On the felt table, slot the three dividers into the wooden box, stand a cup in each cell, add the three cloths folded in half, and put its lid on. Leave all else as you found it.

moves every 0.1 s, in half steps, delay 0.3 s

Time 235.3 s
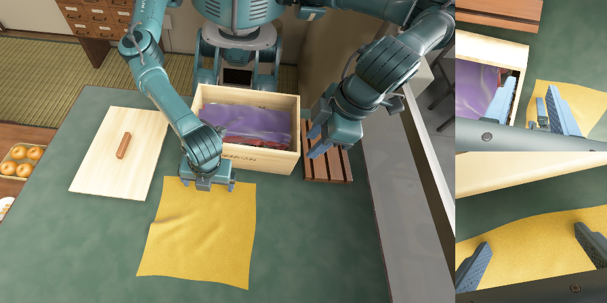C558 R493650318502600508599499488104e451594377 L546610323483599503485500401039e607568376

hold
R501504502
hold
R500502500500500500497 L499500498
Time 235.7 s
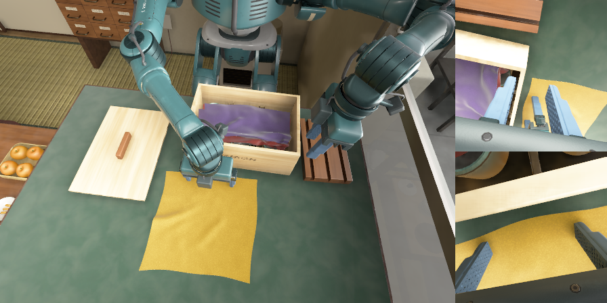C558 R494650321503599514599499486104e452594377 L546610323483599503485500401039e607568376

R499496498498498501500 L495504493499498503500
R498488494494498502494 L493506486499496503500
R494482489490496501500 L487510475499494504500
R490480484488492502496 L480514467500492506500
R482482479485484501500 L478518461501490508500
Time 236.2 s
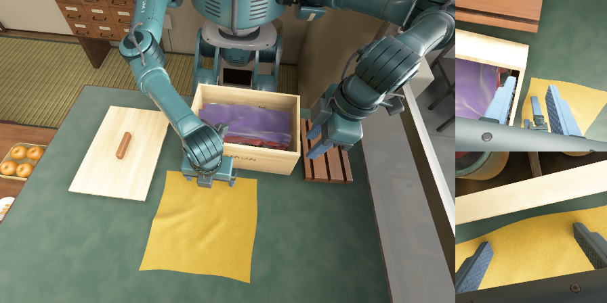C558 R494650321503599514599499486102e452594377 L546610323483599503485500401039e607568376

R476484474482476498493 L476518457501490508503
R470486470480472498500 L476518457501490508500
R470486468480470498494 L475518458499490509500
R470486468478468497500 L475520460499490509500
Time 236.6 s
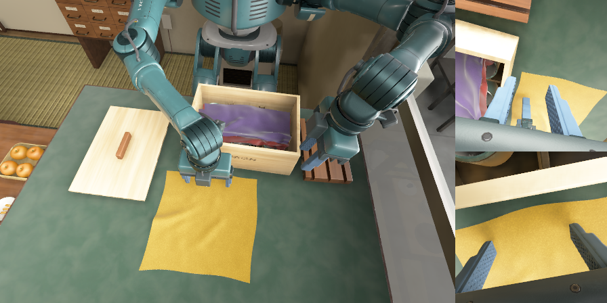C558 R492646318501600505600500493093e448592377 L542613316478598502491500400039e602570373

R470488468478468497494 L472524463499490509500
R470492470480470498500 L469526466499492509500
R473494471482468496495 L470530470499492509500
R477498478487466494500 L470532475498494507500
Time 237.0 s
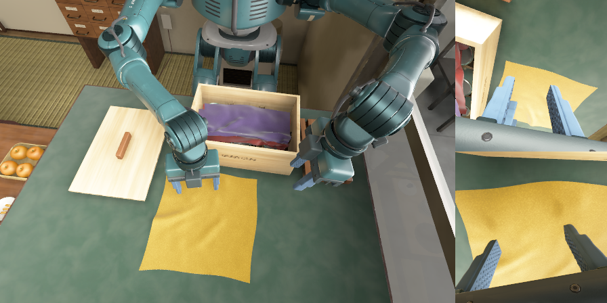C558 R485643312503599490599498515080e439591378 L537617307472596501499500400042e595572369

R479500482491466493495 L467534478498494507500
R481500483490466491500 L468536482498494507500
R482500485490466491495 L467538484500494506500
R482502485490464491500 L467536484500496506500
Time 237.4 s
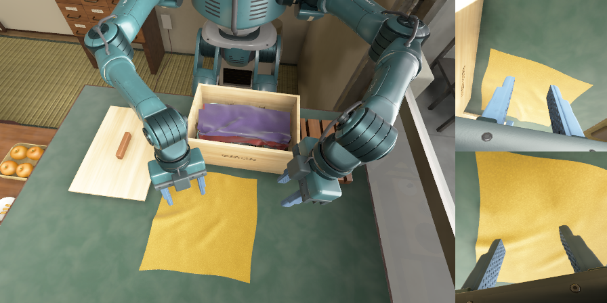C558 R480642306510597479592499538069e432592380 L531623301467594499504500400042e589576366

R482504485490464491495 L466536482498494507500
R480506486490464491500 L468536482498494507500
R483502487490464491495 L467536484498494507500
R481504488491466493500 L467536486498496507500
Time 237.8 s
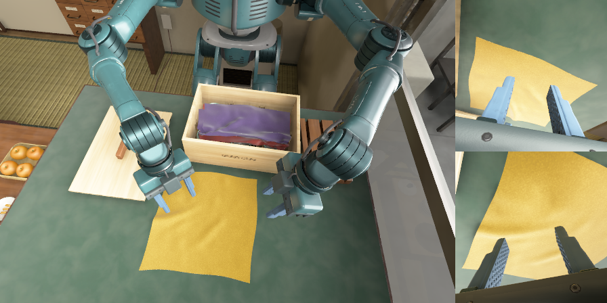C558 R477641303520595476582497558059e428593382 L525630298463593497508500400042e583581364

R481504488491466493495 L469534485498496507500
R483504487490464491500 L477528489499496504500
R485504488490466491500 L487524492499496504500
R488508491494476494500 L494520496
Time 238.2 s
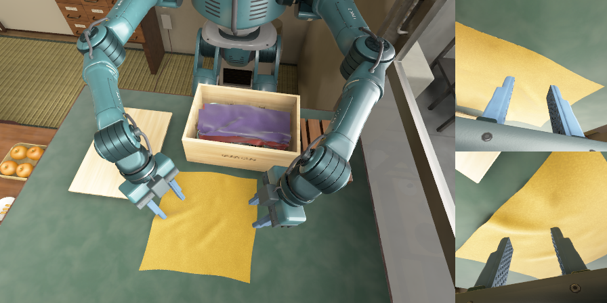C558 R472642300534591477561497579049e426595383 L517639294458590495512500401042e576586363

R492512494497486497500 L497520497
R495516498497492499500 L497518499
R497516499500498500497 L498514501
R500512500500500500497 L500508500
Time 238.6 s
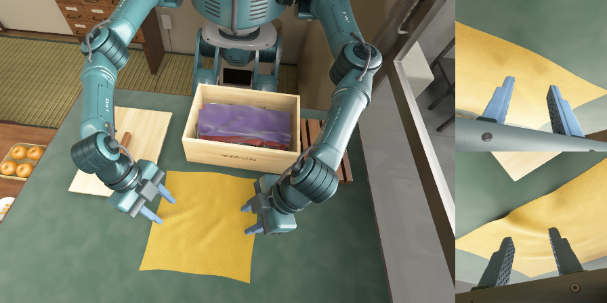C558 R469643297543588480543499590044e428596382 L513644293455589493514500401042e572589363

L502504499
R500500500
hold
hold
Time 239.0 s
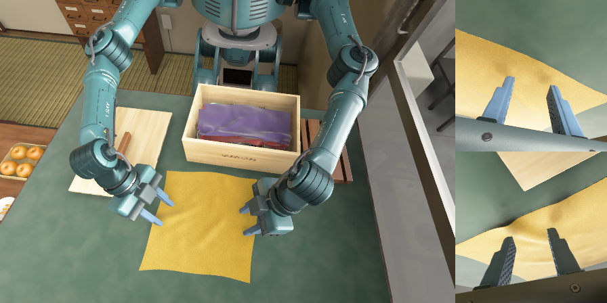C558 R468646297545587481539500592041e430597382 L513647293455589493514500401042e571591363

hold
R499504498 L500504500
R501508497 L499508498
R501510497 L497510499
R501510497 L497510499
R499510498 L499510498
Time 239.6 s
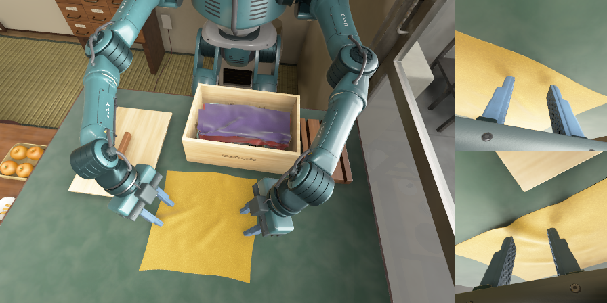C558 R468647297545587481539500592041e430597382 L513648293455589493515500401042e571591363

R502508499 L499508498
R500506500
hold
hold
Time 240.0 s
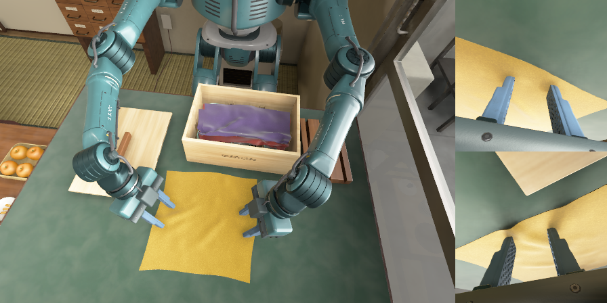C558 R468649296545587481539500592041e431598381 L513650292455589493515500401042e570592363

R500504500501500502496 L499504498499500498494
R502504499
L499504498
L500504500500500500500
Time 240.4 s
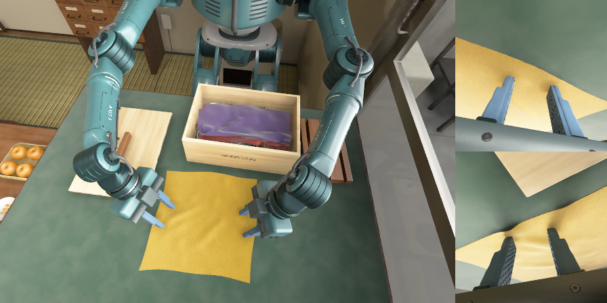C558 R468649296545587481539500592041e432598381 L513650292455589493515500401041e570592363

R499504498500500500496 L500504500500500500497
L499504498
R502504499
L499504498
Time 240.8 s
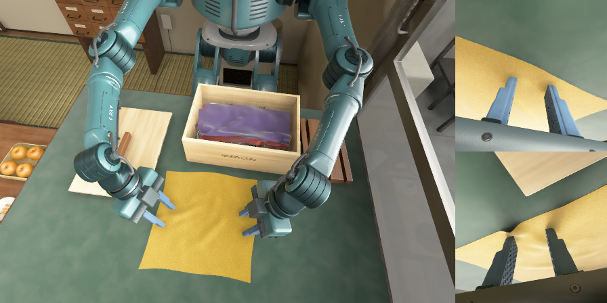C558 R468649296545587481539500592034e432598381 L513650292455589494514500401034e569592363

hold
hold
R500504500500500500496 L499504498500500500495
hold
hold
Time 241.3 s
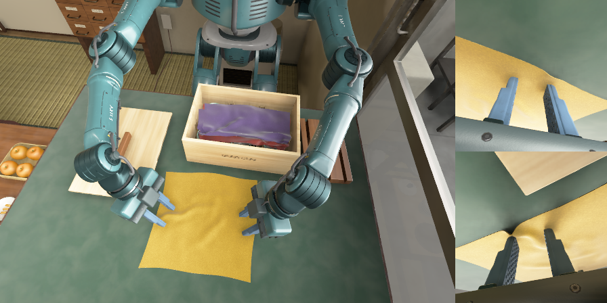C558 R468649296545587481539500592033e432598381 L513650292455589494514500401034e569592363

hold
R501504497500500500495 L500504500500500500496
hold
L499504498
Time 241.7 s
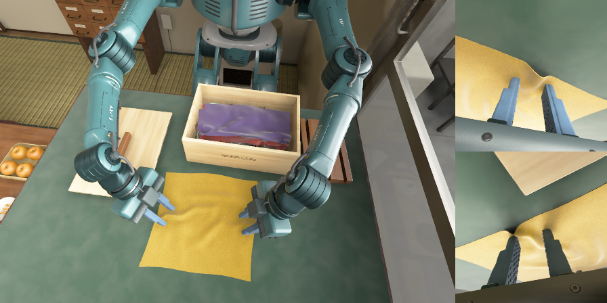C558 R468649296545587481539500592030e432598381 L513650292455589494514500401029e569592363

R500504500
R500504500500500500496 L499504498499500498495
hold
L500504500
